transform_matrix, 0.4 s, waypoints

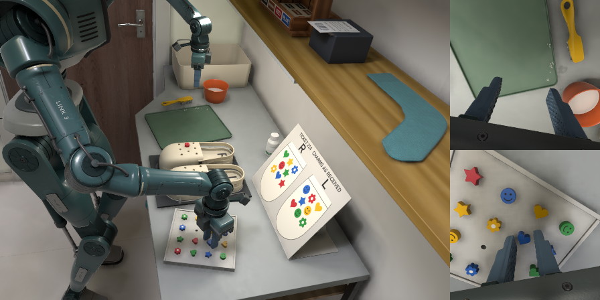R 486 -306 32, 0 0 -100, 64 -77 0, 24. L 389 336 181, 0 1 -100, 0 100 1, 60. Base. Camera 453 -982 868, 5 79 -61, 99 2 10
right matrix: 0.767 0.642 -0.004 0.486 0.642 -0.767 0.002 -0.306 -0.002 -0.004 -1.000 0.032; gripper: 0.024
left matrix: -1.000 0.004 0.000 0.389 0.004 1.000 0.007 0.336 0.000 0.007 -1.000 0.181; gripper: 0.060
base: 0.000 0.000 0.000

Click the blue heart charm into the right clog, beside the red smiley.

right matrix: 0.772 0.635 0.003 0.485 0.635 -0.772 -0.004 -0.306 0.000 0.005 -1.000 0.027; gripper: 0.000
